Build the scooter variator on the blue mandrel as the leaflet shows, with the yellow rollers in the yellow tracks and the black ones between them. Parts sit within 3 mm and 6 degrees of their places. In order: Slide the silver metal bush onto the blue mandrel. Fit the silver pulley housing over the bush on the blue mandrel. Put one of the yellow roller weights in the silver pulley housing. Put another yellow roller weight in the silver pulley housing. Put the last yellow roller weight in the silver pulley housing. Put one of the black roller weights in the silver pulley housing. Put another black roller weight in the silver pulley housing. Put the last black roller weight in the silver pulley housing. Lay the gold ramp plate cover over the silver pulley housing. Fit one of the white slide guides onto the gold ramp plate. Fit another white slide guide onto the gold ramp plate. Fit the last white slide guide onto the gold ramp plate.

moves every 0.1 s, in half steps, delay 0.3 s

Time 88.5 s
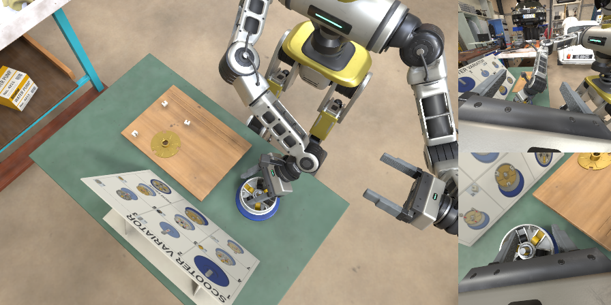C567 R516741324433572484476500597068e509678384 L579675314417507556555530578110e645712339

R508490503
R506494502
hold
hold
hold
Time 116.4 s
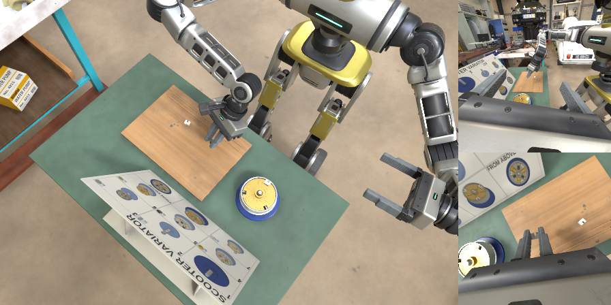C567 R491729353459587471442500582016e464661417 L579675314417507556555530578110e645711339

R536500459500462500500
R539498459500462500500e515494481
R539498459498464499500
R536498459498464499500
R536500459498464499500
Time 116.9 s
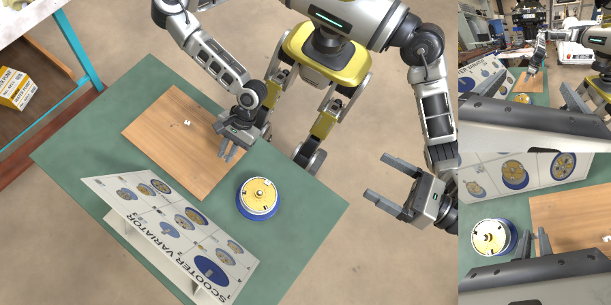C567 R501728342472587459417500556016e467662413 L579675314417507556555530578110e645711339

R537500458500464500500
R539500459500462500500
R536498459498462499500
R536498459498464499500
R536500459500464500500e523500477
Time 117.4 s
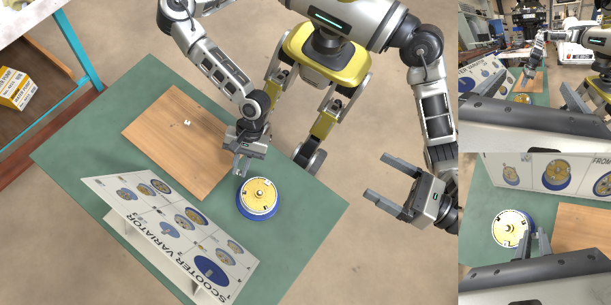C567 R511728330488587452403500525016e471662408 L579675314417507556555530578110e645712339

R539500459500462500500e523502477
R537498458497462500500
R535500461497464500500
R531506466500470500500
R525506471500474500500
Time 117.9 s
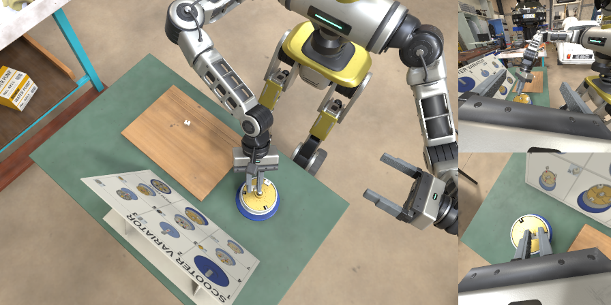C567 R521728319505587451401500490016e476663402 L579675313417507556555529578110e645712339

R518512481500482500500
R511516488498490499500
R505514493498494499500
R501510498
hold
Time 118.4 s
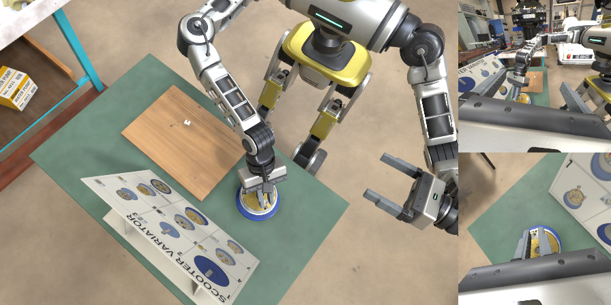C567 R529730310518587454407500464016e483668396 L579675314417507556555530578110e645712339

hold
hold
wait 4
R500504500
R500508500502500501500
R502512501
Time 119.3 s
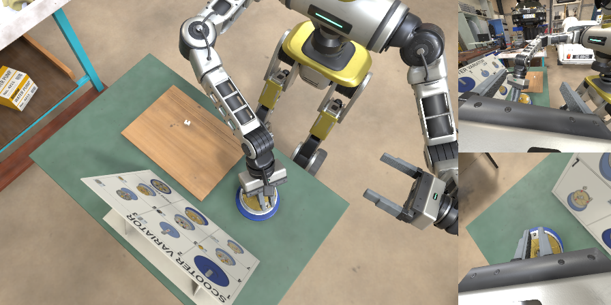C567 R529732309520586454408500461016e483670396 L579675314417507556555530578110e645712339

R502512501500498500500
R502512501
R499512502
R500512500
R500510500
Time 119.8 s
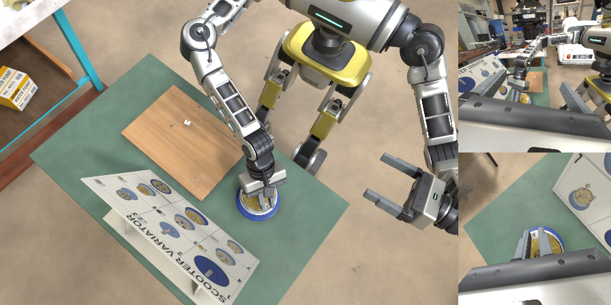C567 R530734309520587454408500461016e484671396 L579675314417507556555530578110e645712339

R500510500
R500510500
hold
hold
hold
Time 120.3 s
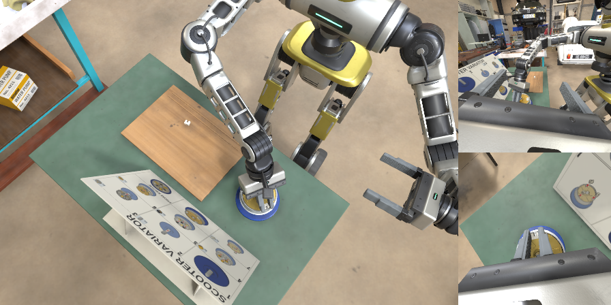C567 R530738310520587454408500461016e484673396 L579675314417507556555530578110e645712339

R500500500500500500510
R500500500500500500504
hold
hold
hold
hold
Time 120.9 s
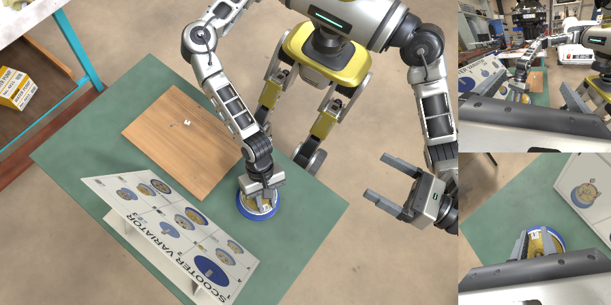C567 R530738310520587454408500461020e484673396 L579675314417507556555530578110e645712339

R497478505
R491458513500502500500
R470464540500512500500
R447482565500522500500
R433498578500526500500
R432510579502528501508
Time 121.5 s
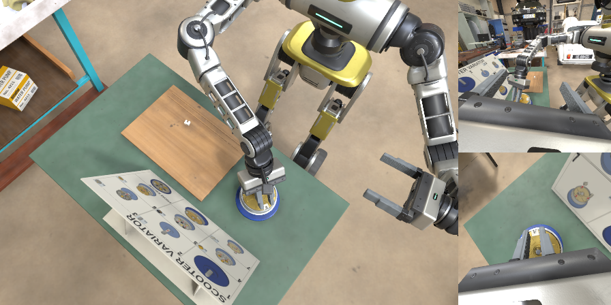C567 R528732312519587454407500462020e482671397 L579675314417507556555530578110e645712339

R431516581502528501500e449486567
R431514581500528500500 Le500500500
R431514581501528498500e456502574
R431512581501528498500e458510578
R432518584503528500500e464512582
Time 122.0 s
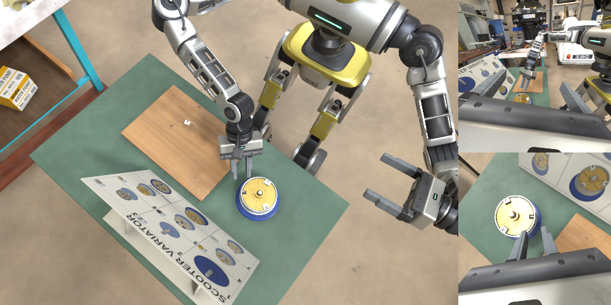C567 R510733333506586450401499487028e466665413 L579675314417507556555530578110e645712338

R432512579502528501500e471504580
R431516581502528501500e475512585
R429512580500528500500e480508591
R431516581500528500500e486510593
R434512576502528501500e494506586
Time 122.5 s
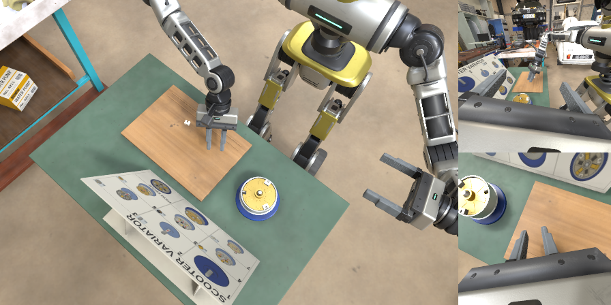C567 R490737358492587451401500516028e454667441 L579674313417507556555530578110e645711339

R445510564502524501500e498504572
R457510551500518500500
R470506535500512500500
R481504523502508501500
R488502514502504501500
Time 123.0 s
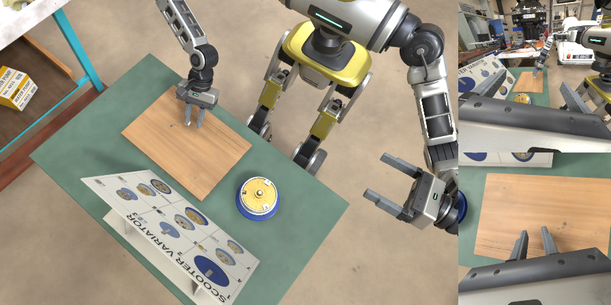C567 R474740377481586453408500538028e453669463 L579675314417507556555530578110e645712339

R493502507500502500500
hold
hold
hold
hold
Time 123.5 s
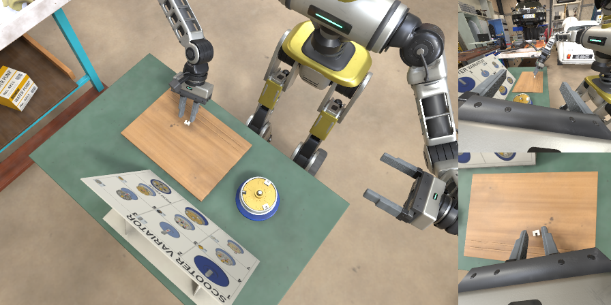C567 R471741381479587455409500542028e453669467 L579675314417507556555530578110e645712339

hold
R498516496
R497532493
R497534493501498498500
R499526494
R500514497500500500500
hold
R500500500
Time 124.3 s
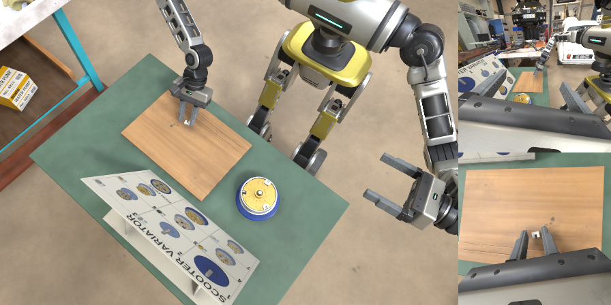C567 R471746380479587455409500541028e453671465 L579675314417507556555530578110e645712339

R500500500500500500485
hold
hold
hold
hold
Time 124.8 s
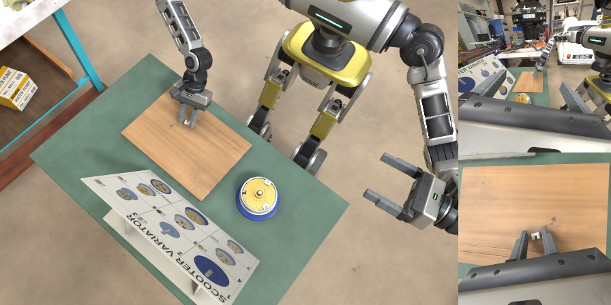C567 R471748379479587455409500541019e453672464 L579675314417507556555530578110e645712339

R500500500500500500496
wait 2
R500476500
R501450498500498500500e500478510
R508434489500490500500e498470506
R518430478500480500500e500470500 Le502498501
R526444470500470500500
R531466463500464500500
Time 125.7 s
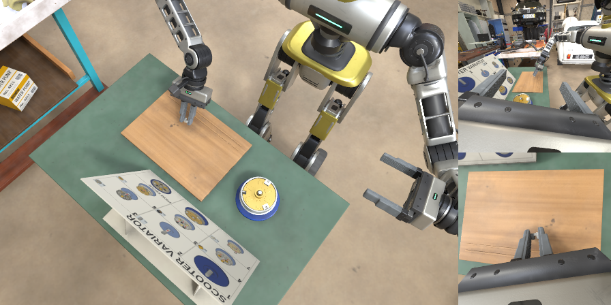C567 R471742379480587455409500541015e453670465 L579675314417507556555530578110e645712339

R530482460500464500500
R531488459498464499500
R532492461498464499500
R532494461500464500500
R530498460500464500500e501488460
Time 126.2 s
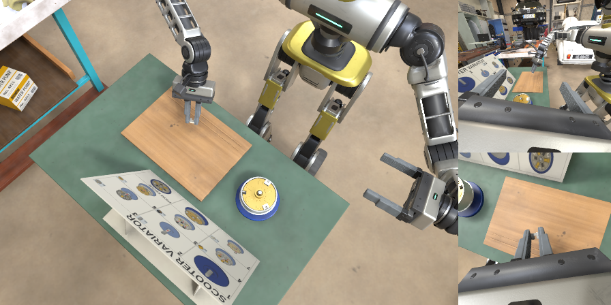C567 R477730371492587451401500515015e453664461 L579675314417507556555530578110e645711339

R530498460500464500500
R531498463499464502500
R531498463499464502500
R532500461500464500500
R532500461500464500500
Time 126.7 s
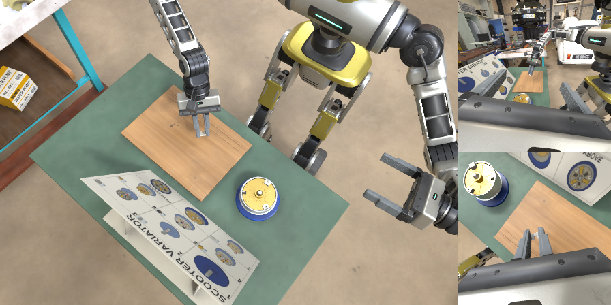C567 R486729360510587452402500480015e453662450 L579675314417507556555529578110e645712339

R531500463498464499500
R529500462498464499500
R530500460500464500500
R532500461500464500500e519506445
R532500461499462502500e522510444
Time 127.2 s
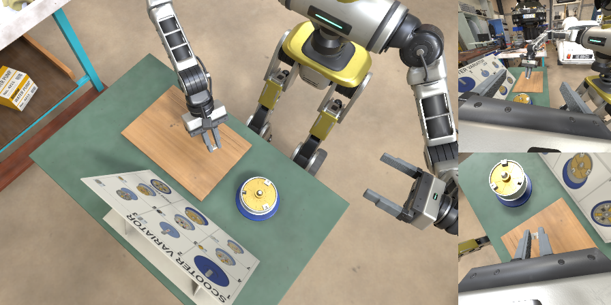C567 R494729349525587457414500448015e455663438 L579675314417507556555530578110e645712339

R532498461499464502500e525518444
R531502463500464500500e526518445
R529500462498464499500
R530498460497464500500
R532500461499464502500
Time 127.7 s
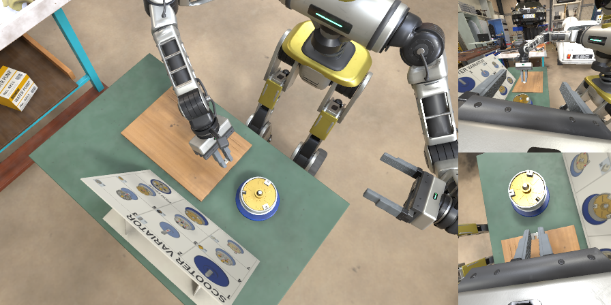C567 R503728338538587469437500422015e460667423 L579675314417507556555530578110e645711339

R532500461500464500500
R531500463500466500500
R527506468499470502500
R523510474499476502500
R514514483500484500500
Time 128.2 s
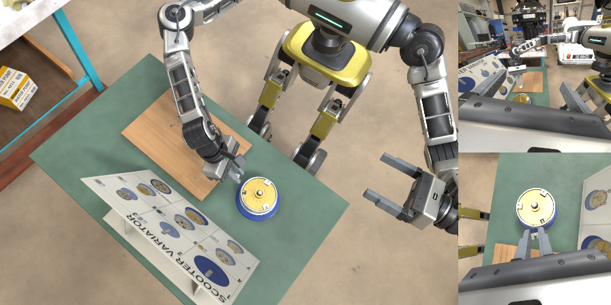C567 R511728328547587484467500406015e471671407 L579675314417507556555530578110e645711339

R508516489500490500500
R505514493
R501510498500498500500
hold
hold
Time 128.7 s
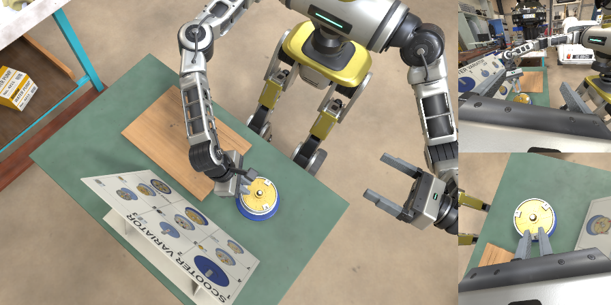C567 R516731322549587493487500401015e483674396 L579675314417507556555530578110e645711339

hold
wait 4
R500502500
R500508500500498500500
R500512500
R500512500
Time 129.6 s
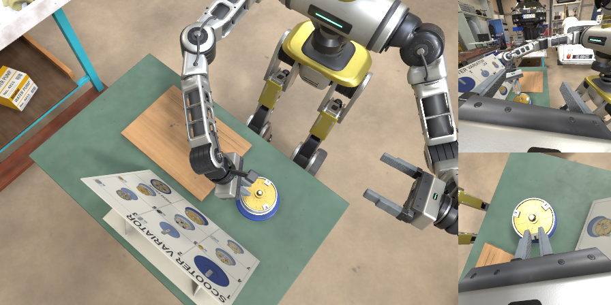C567 R516732321549587494488500401015e484675396 L579675314417507556555530578110e645711339

R500510500
R500512500
R500512500
R500512500
R500512500
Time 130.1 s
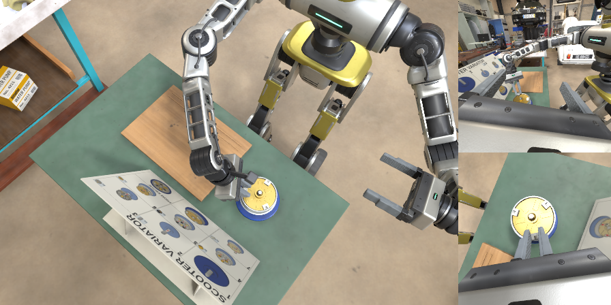C567 R517735321549587494489500401015e484677396 L579675314417507556555530578110e645711339

R500508500
hold
hold
R500500500500500500510
R500500500500500500504
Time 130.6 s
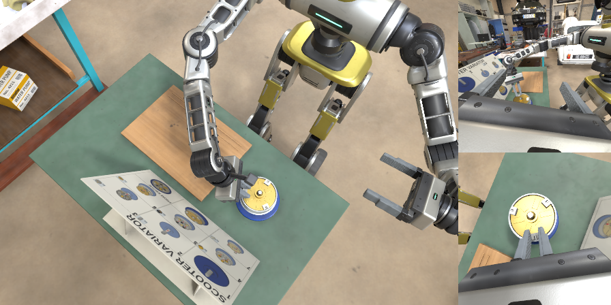C567 R517738321549587494489500401015e485678395 L579675314417507556555530578110e645711339

hold
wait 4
R494476501
R485452507
R474438530
R463440557500500500540
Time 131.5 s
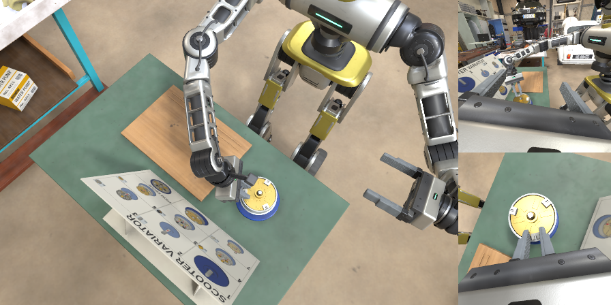C567 R516736321549587494489500401019e484677396 L579675313417507556555530578110e645711339

R456450577500500500540
R455464588500500500540
R453470594500500500540e434476588 Le498500499
R453474594501498498540e444480590
R459476586501498498521e457482582
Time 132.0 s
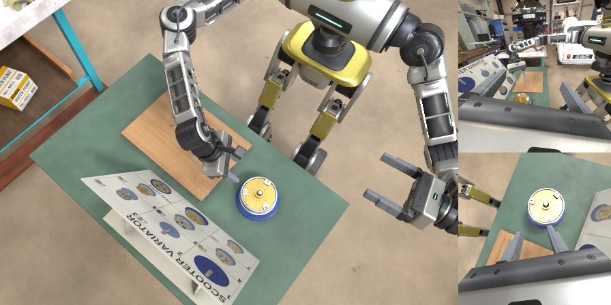C567 R508723335549587494488499401059e471670407 L579675314417507556555530578110e645711339

R466480574e469488569
R475486553
R484492533
R494496515
hold
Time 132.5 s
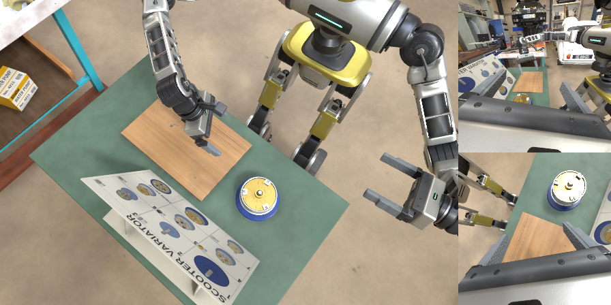C567 R497716357549587493489499401110e457665430 L579675314417507556555530578110e645712339

R500500500
hold
hold
hold
hold
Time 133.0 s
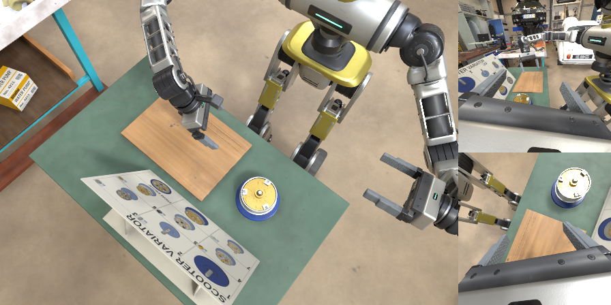C567 R496715360549587494489499401110e456665434 L579675314417507556555530578110e645712339

hold
hold
hold
hold
hold
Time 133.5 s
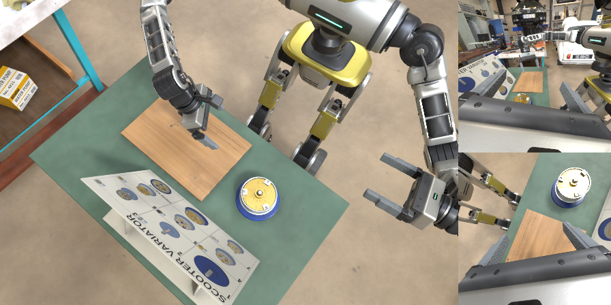C567 R496716360549587494489499401110e456665434 L579675314417507556555530578110e645712339

done
